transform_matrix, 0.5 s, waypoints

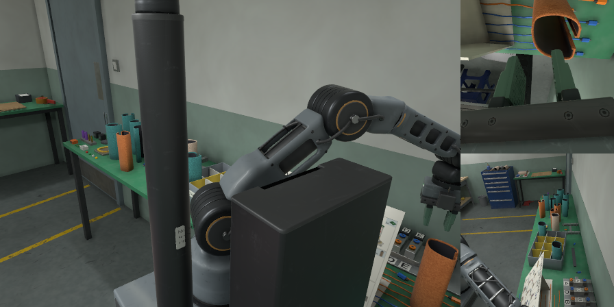R -166 -508 274, 0 1 -100, -92 -40 -1, 34. Base. Camera -384 321 707, 74 -57 -36, -61 -80 2
matrix: 0.398 -0.917 0.004 -0.166 -0.917 -0.398 0.009 -0.508 -0.007 -0.007 -1.000 0.274; gripper: 0.034
base: 0.000 0.000 0.000

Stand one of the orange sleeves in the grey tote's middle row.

matrix: 0.342 -0.940 -0.005 -0.159 -0.940 -0.342 0.003 -0.511 -0.004 0.004 -1.000 0.183; gripper: 0.002
base: 0.000 0.000 -0.001
